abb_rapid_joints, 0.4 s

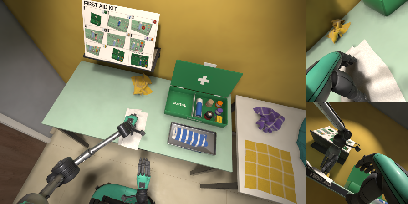R joints -6 38 -51 103 -120 -62 136, 388 -102 30, 94 18 -28, 27 5 96, 68, tips 15 5 124, 21 88 125, 4 89 125, -13 89 122, -27 89 109. L joints 48 8 -48 74 10 -72 45, 606 12 23, 0 0 -100, -100 0 0, 96, tips 15 12 123, 21 -104 125, 4 -106 125, -13 -106 121, -28 -102 104. Torso joints 270. Base. Camera 271 -148 1019, 48 7 -87, 23 -97 5
T_ROB_R: MoveAbsJ [-6.5,38.3,-51.3,102.6,-120.0,-62.1,135.7], vmax, fine, tool0;
T_ROB_R: g_MoveTo 68.3;
T_ROB_R: Set_thumb [14.8,5.0,124.2];
T_ROB_R: Set_index [21.0,88.1,125.2];
T_ROB_R: Set_middle [3.6,88.5,125.1];
T_ROB_R: Set_ring [-12.6,88.8,121.8];
T_ROB_R: Set_little [-27.3,89.2,109.2];
T_ROB_L: MoveAbsJ [48.1,7.6,-47.9,74.0,9.8,-72.2,44.8], vmax, fine, tool0;
T_ROB_L: g_MoveTo 96.0;
T_ROB_L: Set_thumb [15.0,12.1,122.8];
T_ROB_L: Set_index [21.5,-104.0,124.8];
T_ROB_L: Set_middle [3.8,-106.0,125.5];
T_ROB_L: Set_ring [-12.8,-106.3,121.3];
T_ROB_L: Set_little [-27.6,-101.6,103.7];
Set_torso [270.5];
Set_base [0.0,0.0,0.0];

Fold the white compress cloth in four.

T_ROB_R: g_MoveTo 68.8;
T_ROB_R: Set_thumb [14.9,4.6,124.1];
T_ROB_R: Set_index [21.0,88.3,125.2];
T_ROB_R: Set_middle [3.6,88.7,125.1];
T_ROB_R: Set_ring [-12.6,88.9,121.8];
T_ROB_R: Set_little [-27.6,91.3,109.1];
T_ROB_L: MoveAbsJ [47.5,7.5,-48.1,73.3,9.3,-71.0,45.1], vmax, fine, tool0;
T_ROB_L: Set_thumb [15.0,11.5,123.5];
T_ROB_L: Set_index [21.5,-105.9,124.6];
T_ROB_L: Set_middle [3.8,-106.1,125.5];
T_ROB_L: Set_ring [-12.8,-106.5,121.3];
T_ROB_L: Set_little [-28.3,-104.4,101.9];
